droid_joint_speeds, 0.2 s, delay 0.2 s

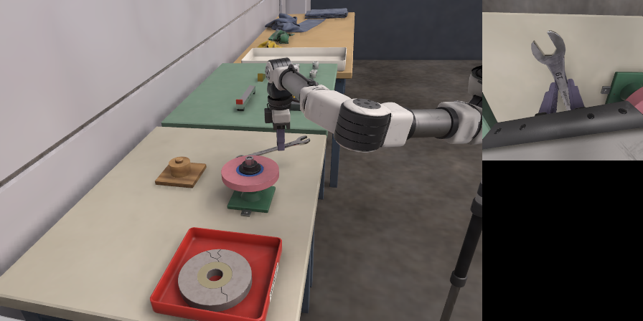R joints -31 99 87 99 -99 -92 -74, 728 -167 933, 0 1 -100, -10 100 1, 20. Torso joints 599. Base. Camera 699 854 1467, 13 -86 -50, -99 -11 -7

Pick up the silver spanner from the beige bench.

[-0.22, 0.12, -0.14, -0.18, -0.13, -0.16, 0.09, 1.00, -0.002, 0.000, 0.000, 0.00]
